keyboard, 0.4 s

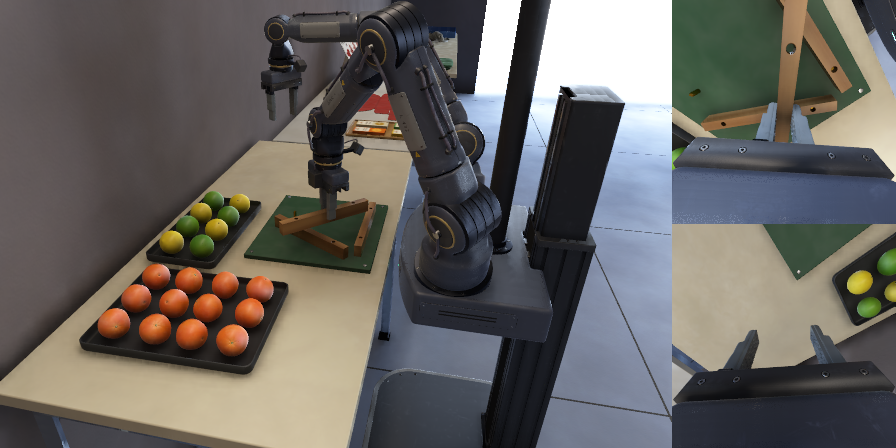R -148 397 1390, 0 100 0, -68 0 -73, 68. L -15 546 1063, 0 100 0, 53 0 -85, 17. Base. Camera 628, 0 48 88, 100 -1 0

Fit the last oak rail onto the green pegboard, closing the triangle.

L> a4 r1 w102 e12 x17
